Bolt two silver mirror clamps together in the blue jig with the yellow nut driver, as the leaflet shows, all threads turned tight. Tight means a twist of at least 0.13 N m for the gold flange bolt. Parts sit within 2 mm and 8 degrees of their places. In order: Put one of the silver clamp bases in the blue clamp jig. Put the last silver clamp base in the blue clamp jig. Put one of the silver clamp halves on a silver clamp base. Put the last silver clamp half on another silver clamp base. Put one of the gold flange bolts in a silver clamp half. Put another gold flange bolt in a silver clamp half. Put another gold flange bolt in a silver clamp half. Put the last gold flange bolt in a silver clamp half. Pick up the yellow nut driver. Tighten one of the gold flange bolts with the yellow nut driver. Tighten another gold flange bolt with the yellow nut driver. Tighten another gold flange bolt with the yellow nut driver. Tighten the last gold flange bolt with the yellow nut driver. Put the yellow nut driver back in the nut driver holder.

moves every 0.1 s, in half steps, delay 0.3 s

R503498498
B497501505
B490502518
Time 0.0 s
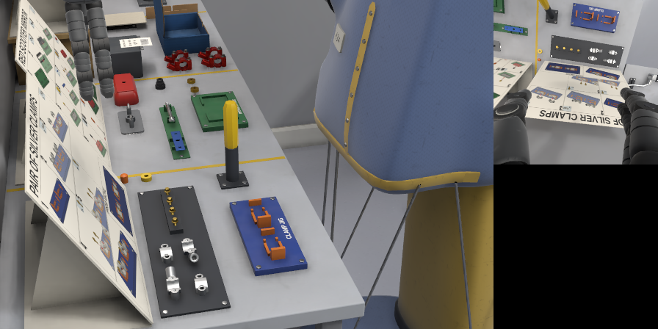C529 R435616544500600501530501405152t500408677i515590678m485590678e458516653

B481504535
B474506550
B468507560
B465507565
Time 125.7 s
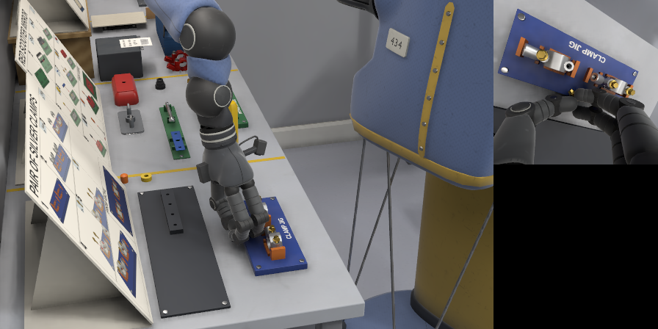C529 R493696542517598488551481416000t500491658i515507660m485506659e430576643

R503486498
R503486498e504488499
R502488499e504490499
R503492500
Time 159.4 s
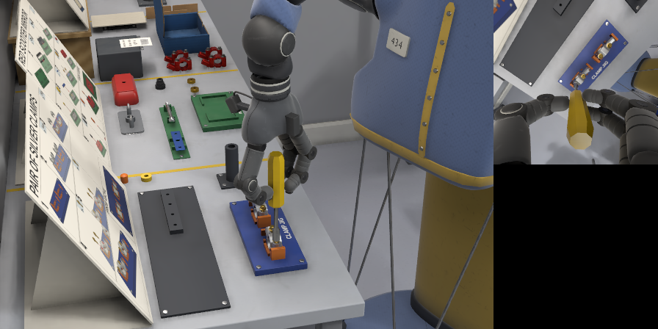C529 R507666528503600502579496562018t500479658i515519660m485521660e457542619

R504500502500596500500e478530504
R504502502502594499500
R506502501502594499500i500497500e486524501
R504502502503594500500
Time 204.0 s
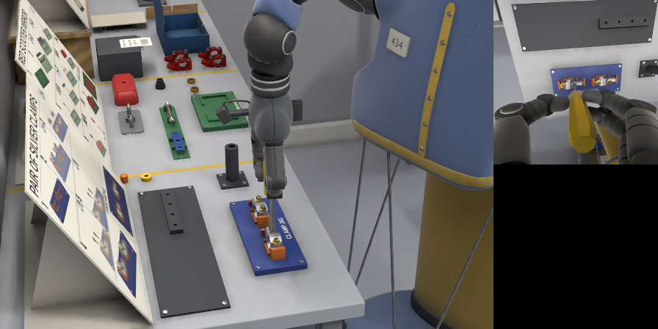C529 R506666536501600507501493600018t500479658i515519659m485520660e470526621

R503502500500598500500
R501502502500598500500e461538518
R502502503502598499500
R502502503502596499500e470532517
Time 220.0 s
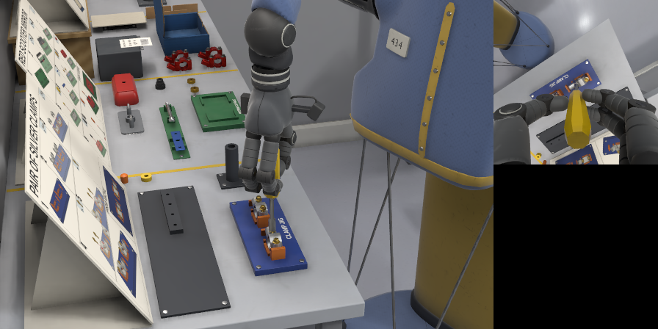C529 R506666537500600500463500407018t500479658i515519660m485520660e448550625

R502500499500446500500t500497500i500504500m500504500
R500498497500418500500t500496500i500504500m500505500e507484503
R502496499500406500500i500504500m500503500
R502494499500404500500i500503500e512478503
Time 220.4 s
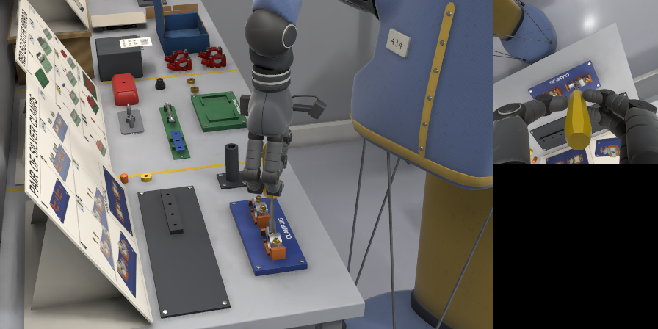C529 R506666537500600500478500402021t500477658i515520660m485521660e449549624

R502498499500404500500
R502496499498404501500e512480503
R502498499498404501500i500501500
R503496498500404500500e513482501
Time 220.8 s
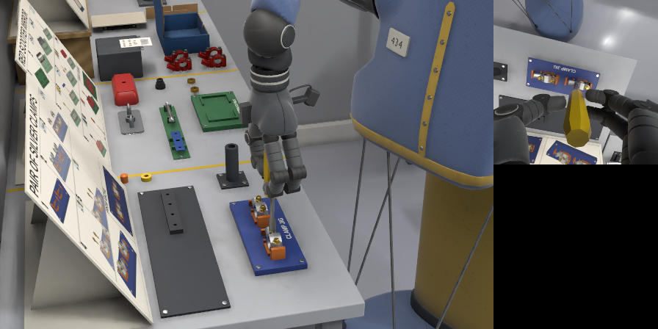C529 R506666536500600501554500416029t500473658i515525660m485525660e452544625

R502496499500404500500
R502496499498406501500e515480504
R502498499498406501500
R503498498500404500500e516480501
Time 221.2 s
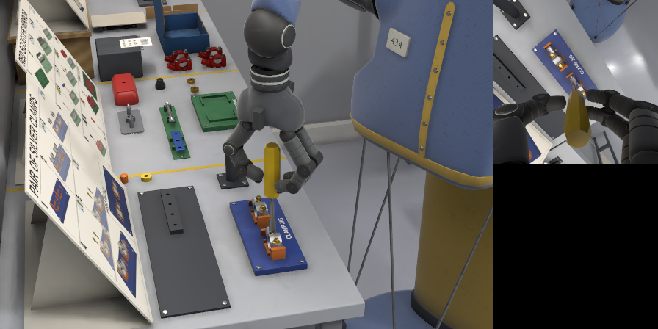C529 R506666536500600501593500463030t500473658i515525660m485525660e454541625

R503498498500402500500
R504498499500400500500e516478501
R503498500498400501500
R503496498498400501500e518478502
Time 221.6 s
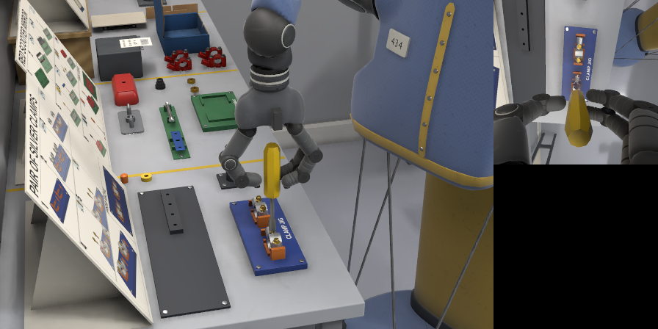C529 R506666536500600500594500533030t500473658i515526660m485525660e458536625

R503498498500402500500
R504496499500402500500e518478502
R504498499497400500500
R504498499498400501500e520478503
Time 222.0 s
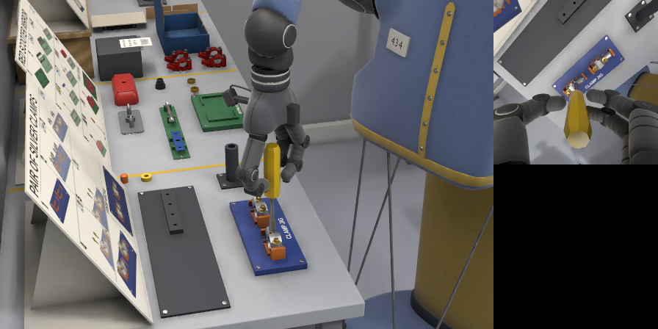C529 R506666536500600500546500589030t500473658i515526660m485525660e462531625

R503498500500400500500
R506496501500400500500e522478499
R503496500498400501500
R503498500498400501500e523478501
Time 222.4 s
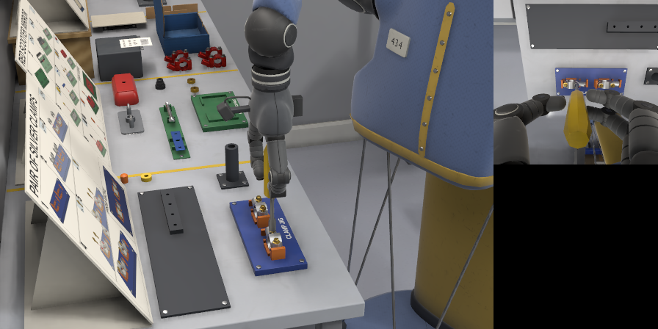C529 R507666536500600500465500594030t500473658i515526660m485525660e468525625

R503498500500400500500
R503496500500400500500e524480500
R503498500500400500500
R501498502500402500500t500503501i500496500m500497501e523480498
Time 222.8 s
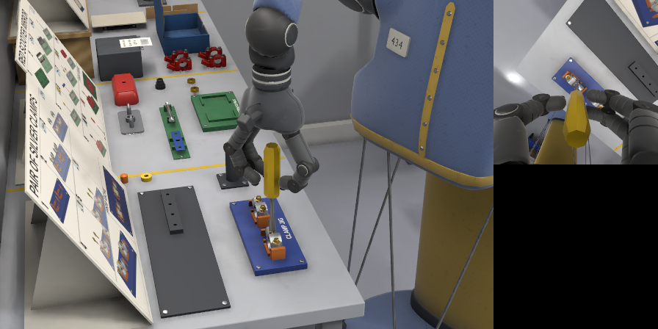C529 R507666536500600500411500545030t500473658i515526660m485525660e474520625

R501498502500402500500t500505501i500495500m500495501
R503498500498400501500t500505500i500495500m500495500e528480497
R503498500497426500500t500504500i500495500m500495500
Rt500503500
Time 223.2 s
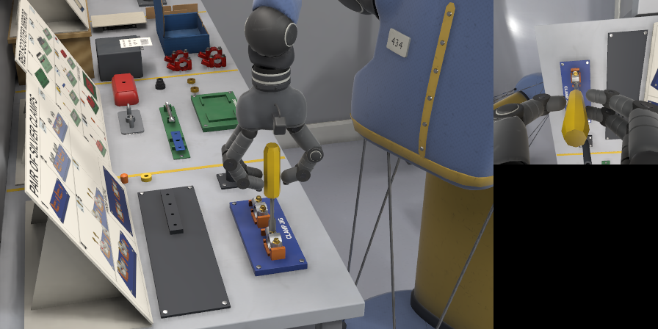C529 R506666536500600500402500482027t500474659i515524660m485524660e479516625

R502498499500508500500t500499499i500499499m500499499
R502498499500530500500t500501498i500499498m500498498
R503498498500554500500t500503497i500497498m500497498e483512497
R504498499502580499500
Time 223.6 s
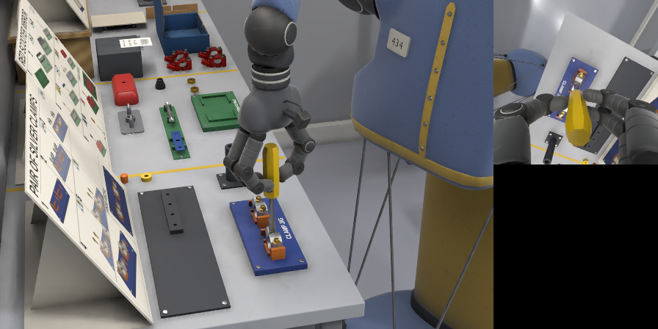C529 R507666536500600500416500446020t500478659i515520661m485520661e482513625

R504498499502596499500t500504498i500496499m500496499
R502500499500598500500e473524500
R502498499501598502500
R504498499503600500500t500505498
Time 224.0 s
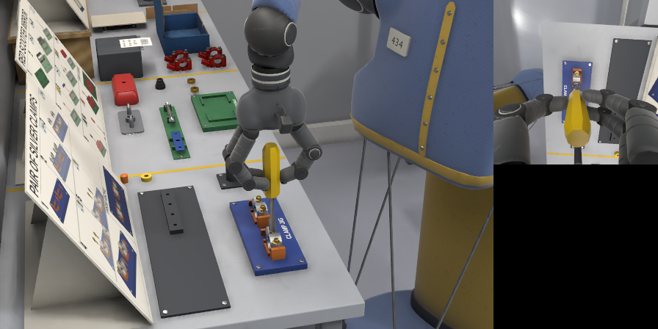C529 R507666536501600500401501488019t500478658i515519659m485519660e479515625

R503498498502600499500m500496498e470528499
R502498499500598500500
R503498498500598500500
R503500498500600500500e474526499
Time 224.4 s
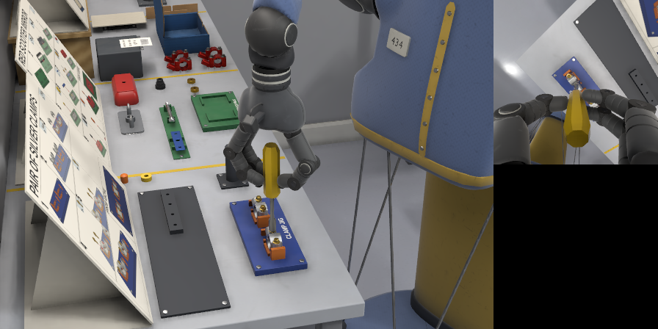C529 R506666536500600500424500565019t500478658i515519660m485519660e472522626

R502500499500600500500
R503498500500598500500
R503498500502598499500e476526498
R502498499502598499500
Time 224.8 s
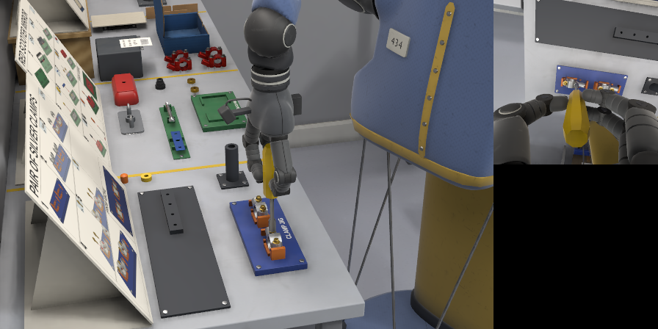C529 R506666536500600500479500598019t500478658i515519660m485519660e468526626

R502498499501600502500e480524497
R503500500501600502500
R503498500500598500500e480524500
R501500502500598500500
